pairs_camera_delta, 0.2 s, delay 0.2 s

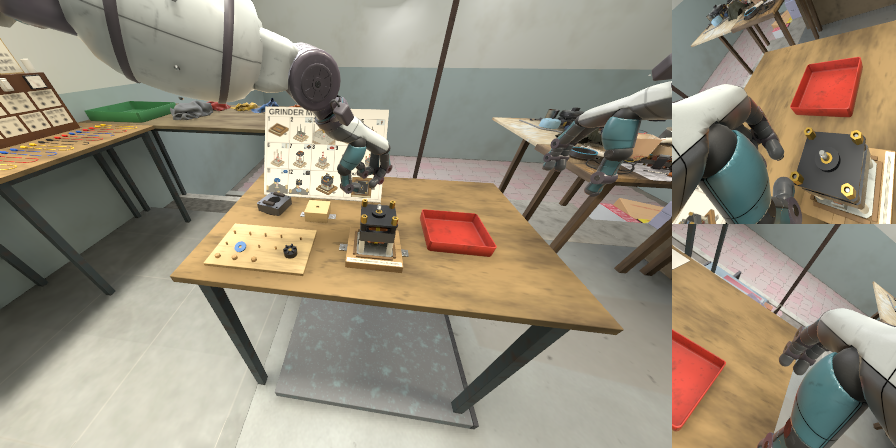R 489 -104 460, 0 79 61, 13 -60 79, 90, tips 22 3 153, 34 113 155, 9 113 154. L 65 -81 522, 0 80 60, -84 33 -44, 12, tips 24 -34 133, 26 -79 135, 9 -54 93. Base. Head 4 38. Camera 420, 0 -79 -61

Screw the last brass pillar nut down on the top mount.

R: position x=+0 y=+1 z=+1 grip=+1 thumb thumb_x=+0 thumb_y=+0 thumb_z=+0 index index_x=+0 index_y=+0 index_z=+0 middle middle_x=+0 middle_y=+0 middle_z=+0 | L: position x=-1 y=+1 z=+1 rotation rx=+0.7 ry=-22.1 rz=-16.7 grip=-4 thumb thumb_x=+0 thumb_y=-2 thumb_z=+0 index index_x=+0 index_y=-1 index_z=+1 middle middle_x=+0 middle_y=+0 middle_z=+0 | base forward=+0 left=+0 turn_left=+0.0
